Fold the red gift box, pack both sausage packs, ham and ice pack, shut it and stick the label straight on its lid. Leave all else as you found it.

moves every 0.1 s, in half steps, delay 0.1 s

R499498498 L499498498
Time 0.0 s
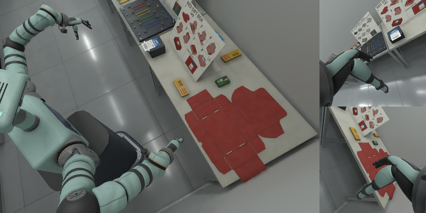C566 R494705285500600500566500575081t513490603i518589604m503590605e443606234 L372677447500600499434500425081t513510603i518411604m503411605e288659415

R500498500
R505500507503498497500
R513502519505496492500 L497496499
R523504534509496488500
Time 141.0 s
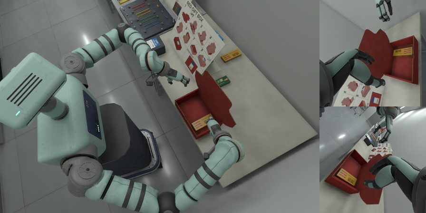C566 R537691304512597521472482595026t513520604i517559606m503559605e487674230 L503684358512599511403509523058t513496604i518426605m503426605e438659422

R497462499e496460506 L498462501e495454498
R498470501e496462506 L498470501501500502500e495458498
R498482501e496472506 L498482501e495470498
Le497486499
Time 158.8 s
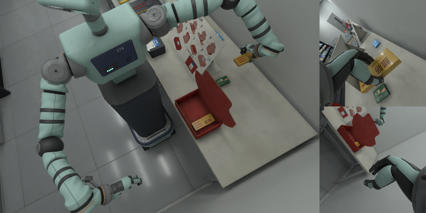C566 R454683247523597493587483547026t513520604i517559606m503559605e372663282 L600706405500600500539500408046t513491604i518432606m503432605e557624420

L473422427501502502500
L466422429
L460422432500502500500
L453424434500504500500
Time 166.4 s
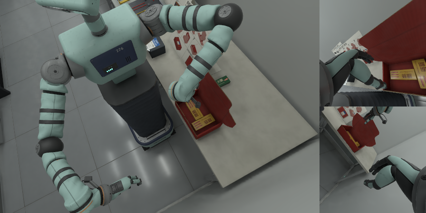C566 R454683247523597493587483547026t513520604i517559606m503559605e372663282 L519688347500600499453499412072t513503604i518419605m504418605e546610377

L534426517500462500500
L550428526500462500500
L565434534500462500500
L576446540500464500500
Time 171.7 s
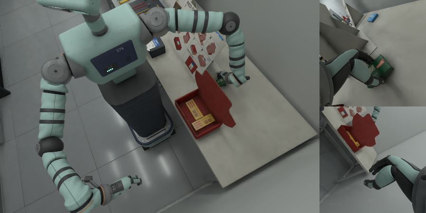C566 R454683247523597493587483547026t513520604i517559606m503559605e372663282 L574749395500600500540500408048t513492604i518432605m504431605e559645406

L498492501t501485498i499510499m500506499
L497466499
L497434497
L499410492
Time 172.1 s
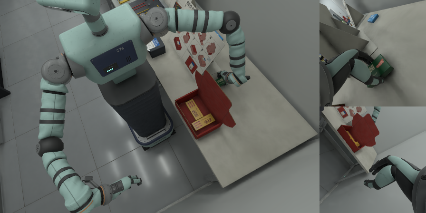C566 R454683247523597493587483547026t513520604i517559606m503559605e372663282 L574746395500600500540500408047t513491604i517432605m504432605e559642407

L499398485
L499392481
L500392477
L498394471
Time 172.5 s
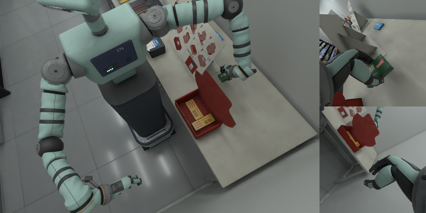C566 R454683248523597493587483547026t513520604i517559606m503559605e372663282 L575726392501600499540499408047t513491604i517432605m504432605e558628413

L498396467
L496396465
L493396462
L489398457e490460484
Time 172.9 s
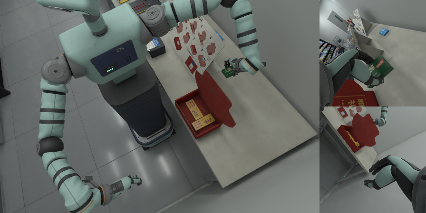C566 R454683247523597493587483547026t513520604i517559606m503559605e372663282 L575703385501600499540499408047t513491604i517432605m504432605e556619417

L484400455503502501500
L474404452
L464410449500504500500
L454416449500506500500
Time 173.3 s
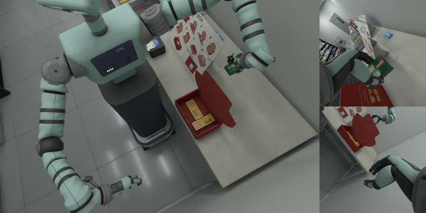C566 R454683247523597493587483547026t513520604i517559606m503559605e372663282 L571682375500600500539500408047t513491604i517432605m504432605e554610415

L441424449500508500500
L428434450500510500500
L419446453501512502500
L411462454501514502500
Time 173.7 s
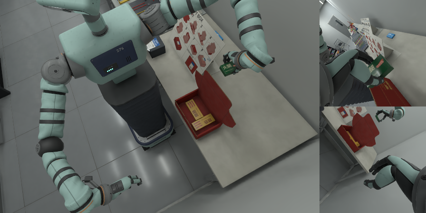C566 R454683247523597493587483547026t513520604i517559606m503559605e372663282 L559666364501600500533499406047t513491604i517432605m504432605e551603409

L405480456501516502500
L403502461501516502500
L404522465500518500500
L410542469498522501500
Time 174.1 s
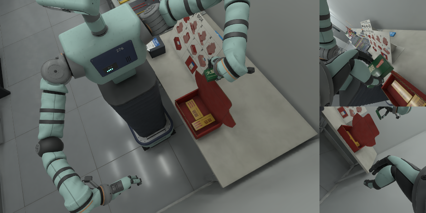C566 R454683247523597493587483547026t513520604i517559606m503559605e372663282 L539661354501600501521500402047t513491604i517432605m504432605e549600400

L418560473499524503500
L428572477499526503500e492534426
L440580481499532503500t500486499i500510499e489534429
L457576488499534503500
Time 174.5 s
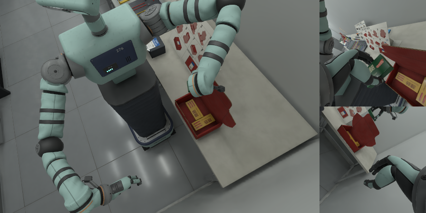C566 R454683247523597493587483547026t513520604i517559606m503559605e372663282 L521674348501600501503501400047t513491604i517432605m504432605e547606385

L475570494499536503500
L489560498499538503500
L497554499498538501500
L504548501498536501500
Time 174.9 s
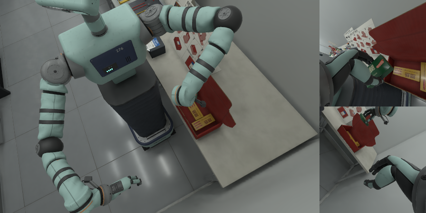C566 R454683247523597493587483547026t513520604i517559606m503559605e372663282 L515690345500600501476501403047t512492604i518433605m504432605e545612373

L508544504498536501500
L512542504500536500500
L515542505500536500500
L517540505500536500500
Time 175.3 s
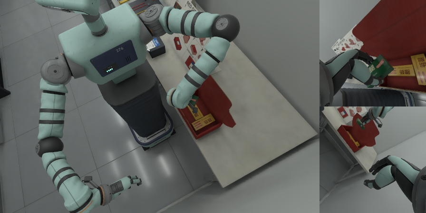C566 R454683247523597493587483547026t513520604i517559606m503559605e372663282 L516701345500600500450500414047t512492604i518433605m504432605e543616369

L517540506500538500500
L518542508498538501500
L520546508498536501500
L521554510499536498500
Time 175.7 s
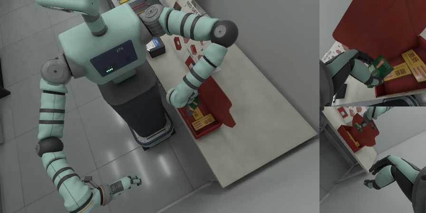C566 R454683247523597493587483547026t513520604i517559606m503559605e372663282 L520711346500600500427500431047t512492604i518433605m504432605e543620367

L522564509499536498500
L521578510500530500500
L516588509500522500500
L508580505498512501500
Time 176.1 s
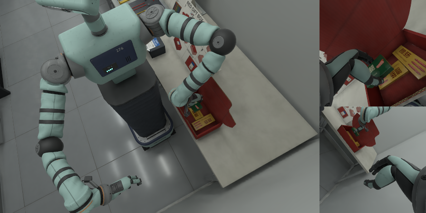C566 R454683247523597493587483547026t513520604i517559606m503559605e372663282 L526729347500600501411500454047t512492604i518433605m504432605e542632363

L503564503
L501544504497502499500
L499528503
L499512503
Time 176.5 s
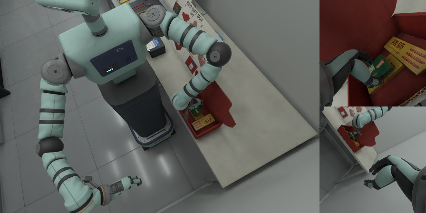C566 R454683247523597493587483547026t513520604i517559606m503559605e372663282 L526741348500600500409500458047t512492604i518433605m504432605e541640362

L499502503
hold
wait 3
L501496502
hold
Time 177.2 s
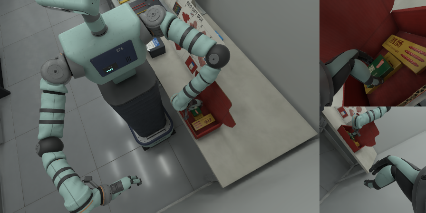C566 R454683247523597493587483547026t513520604i517559606m503559605e372663282 L526743348500600500409500458047t512492604i518433605m504432605e541641361

L501498502
hold
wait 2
L499490503t501492500i500505500m500502500
L499480503t501500500i500501500m500501500
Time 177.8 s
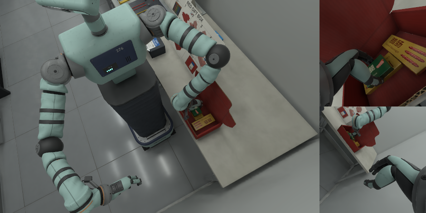C566 R454683247523597493587483547026t513520604i517559606m503559605e372663282 L527743348500600500409500458047t512492604i518433605m504432605e541641362

L499466503500498500500t500501500i500499500m500499500
L498452501500496500500t500501500i500498500m500498500
L494428500500490500500t500501500i500498500m500497500
L489406498500482500500t500502500i500497500m500497500
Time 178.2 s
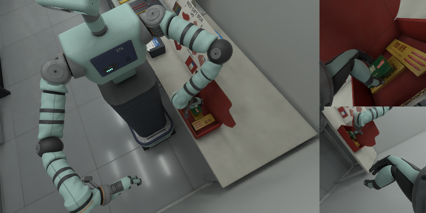C566 R454683247523597493587483547026t513520604i517559606m503559605e372663282 L526732348500600499411500455051t513494604i518430605m503430605e543632363

L484396497502474499500t500507500i500491500m500492500
L480396499502466499500t500508500i500490500m500491500
L480402499501464502500t500506500
L482410498501462502500m500496500
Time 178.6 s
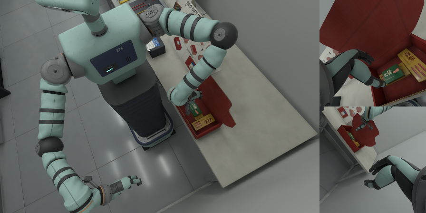C566 R454683247523597493587483547026t513520604i517559606m503559605e372663282 L522710347500600499424500435068t513502605i518420605m503421605e543618368

L482418498502462499500
L485422499502462499500
L492424503500462500500
L498426505500462500500
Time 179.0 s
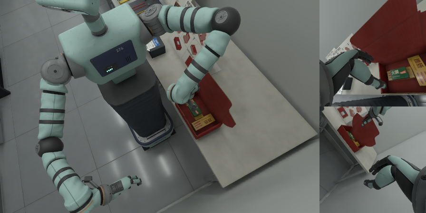C566 R454683247523597493587483547026t513520604i517559606m503559605e372663282 L519693346500600500445500417070t512503605i518420605m503419605e543609373

L505426507501460502500
L517426511501462502500
L531426516502462499500
L546428521502462499500
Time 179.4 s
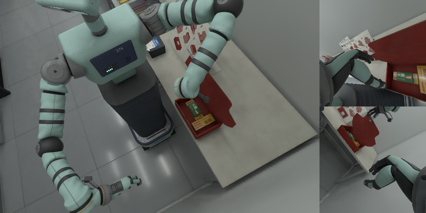C566 R454683247523597493587483547026t513520604i517559606m503559605e372663282 L522679348500600500468499405070t512503605i518420605m503419605e544603380

L563432528500464500500
L579442535500466500500
L590460542501468497500
L596478546501472497500
